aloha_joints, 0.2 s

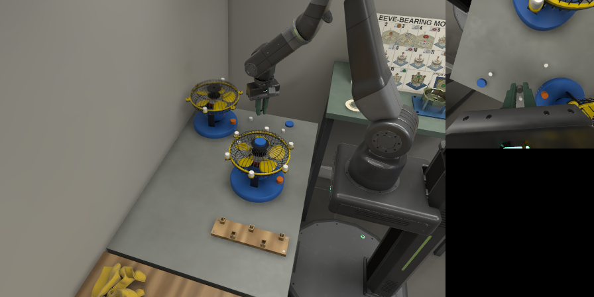R joints 15 38 99 0 43 41, 463 -175 133, 0 0 -100, 82 57 0, 13. Torso joints 482. Base. Camera 287 779 862, 24 -68 -69, -95 -31 -2
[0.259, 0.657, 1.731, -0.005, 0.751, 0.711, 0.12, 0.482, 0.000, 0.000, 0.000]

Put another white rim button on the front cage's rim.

[0.217, 0.656, 1.621, -0.004, 0.863, 0.586, 0.00, 0.482, 0.000, 0.000, 0.000]
